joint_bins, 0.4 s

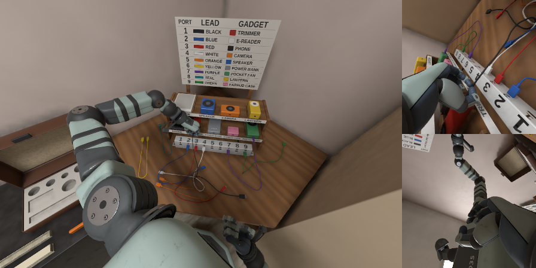R joints -5 28 129 110 23 -65 29, 230 8 1011, 13 1 99, -20 98 1, 14, tips 15 21 91, 14 58 92, 6 36 62, -9 34 55. L joints 109 85 64 102 49 -20 -136, 445 382 916, 19 8 -98, -43 90 -1, 0, tips 16 -31 91, 16 -46 92, 5 -36 60, -8 -34 54. Torso joints 739. Base. Head 40 49. Camera 110 51 1469, 50 42 -76, 64 -77 0

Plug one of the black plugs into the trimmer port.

128 128 128 128 128 128 128 44 128 128 128 128 128 128 128 128 128 128 128 128 128 125 127 123 127 126 127 0 129 124 125 129 131 125 128 128 124 128 128 127 128 128 128 128 128 128
